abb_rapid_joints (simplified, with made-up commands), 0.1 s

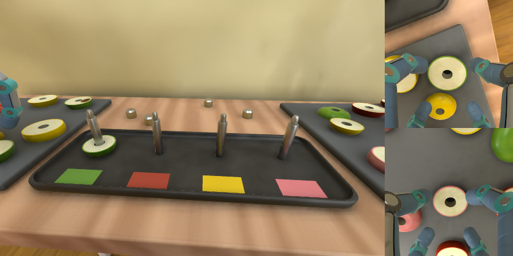R joints 93 88 -97 123 98 -72 96, 378 -356 55, -1 0 -100, 70 -72 -1, 51, tips 0 -32 123, 32 0 123, 0 32 123, -32 0 123. L joints 106 75 -103 134 -82 67 -85, 337 246 64, 0 -1 -100, -94 -33 0, 60, tips 0 36 123, 37 0 123, 0 -37 123, -37 0 123. Torso joints 387. Base. Head -2 30. Camera 168 -3 153, 86 -3 -50, -3 -100 0
T_ROB_R: MoveAbsJ [93.2,88.5,-96.6,122.8,98.5,-71.9,95.7], v10, fine, tool0;
T_ROB_R: g_MoveTo 50.8;
T_ROB_R: Set_thumb [0.0,-32.2,123.5];
T_ROB_R: Set_index [31.8,0.0,123.1];
T_ROB_R: Set_middle [0.0,32.0,123.4];
T_ROB_R: Set_ring [-31.7,0.0,122.9];
T_ROB_L: MoveAbsJ [106.1,74.6,-103.5,134.3,-81.7,66.5,-85.2], v10, fine, tool0;
T_ROB_L: g_MoveTo 59.6;
T_ROB_L: Set_thumb [0.0,36.5,123.4];
T_ROB_L: Set_index [36.8,0.0,123.2];
T_ROB_L: Set_middle [0.0,-36.6,123.2];
T_ROB_L: Set_ring [-36.6,0.0,123.2];
Set_torso [387.5];
Set_base [0.0,0.0,0.0];
Set_head [-1.9,30.1];

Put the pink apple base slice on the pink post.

T_ROB_R: MoveAbsJ [93.8,87.3,-99.5,122.6,97.3,-69.6,96.4], v150, fine, tool0;
T_ROB_R: g_MoveTo 50.5;
T_ROB_R: Set_index [32.1,0.0,123.0];
T_ROB_R: Set_middle [0.0,31.8,123.3];
T_ROB_R: Set_ring [-31.8,0.0,122.9];
T_ROB_L: MoveAbsJ [106.0,74.6,-103.5,134.3,-81.8,66.5,-85.2], v10, fine, tool0;
T_ROB_L: g_MoveTo 60.1;
T_ROB_L: Set_thumb [0.0,36.3,123.4];
T_ROB_L: Set_index [37.0,0.0,123.6];
T_ROB_L: Set_middle [0.0,-36.7,123.6];
T_ROB_L: Set_ring [-36.7,0.0,123.6];
Set_base [0.3,0.0,0.0];
Set_head [-1.7,30.0];
